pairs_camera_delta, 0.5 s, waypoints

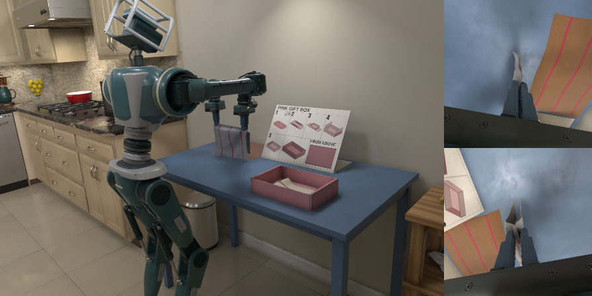R 114 -102 1732, 3 95 31, -72 24 -65, 10. L -28 -134 1877, 10 97 23, 72 -23 65, 2. Base. Camera 1374, -7 -96 -28

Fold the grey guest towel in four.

R: position x=+6 y=-16 z=+2 rotation rx=+0.0 ry=+0.6 rz=-2.0 grip=-5 | L: position x=+6 y=-17 z=+2 rotation rx=+1.5 ry=+0.1 rz=-0.5 grip=-2 | base forward=+0 left=+0 turn_left=+0.0
